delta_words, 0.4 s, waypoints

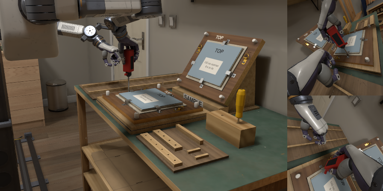R -83 281 1442, 4 100 -4, 47 2 88, 35, tips 14 21 124, 20 72 125, 3 72 125, -13 71 121, -27 68 110. L -157 332 1540, 19 97 -17, -89 24 38, 5, tips 17 -33 106, 18 -61 108, 6 -43 74, -9 -40 65, -22 -39 59. Base. Camera 493, 0 30 95, 100 0 0

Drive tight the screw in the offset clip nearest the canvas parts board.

R right 1 up 1 away 1 tipaway 0 close 15t503547479i500474491m501487496r501491498l500500500 L right 0 open 1t500500499i500501500m500500500r500500500l500500500 B500500500
